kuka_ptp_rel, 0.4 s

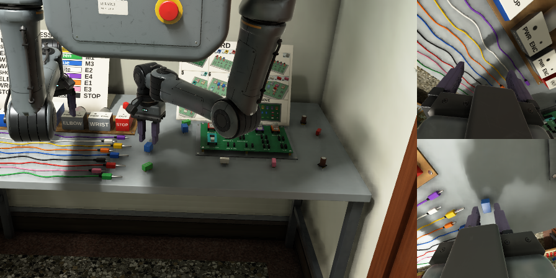R joints 4 -3 -42 89 3 -94 55, 358 32 49, 0 0 -100, -28 -96 0, 33. L joints -7 0 10 110 7 -103 23, 380 320 103, 0 0 -100, 64 -77 0, 94. Torso joints 519. Base. Camera -847 -104 696, 88 -4 -47, -1 -100 5

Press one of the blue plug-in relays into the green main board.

R: PTP_REL {A1 0.19, A2 -0.32, A3 0.04, A4 -3.04, A5 0.29, A6 2.66, A7 0.20}
